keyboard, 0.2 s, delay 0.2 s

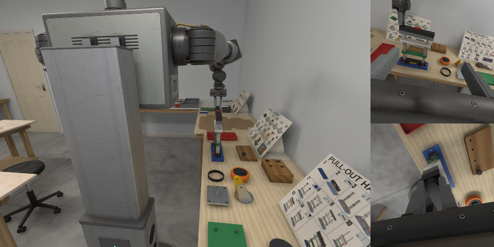R 228 273 1156, 1 100 0, 95 -1 -32, 23. L -238 172 1024, 98 15 -11, -11 0 -99, 110. Base. Camera 1353, -1 33 95, 100 2 0

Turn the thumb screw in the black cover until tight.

R> s1 e23 x23
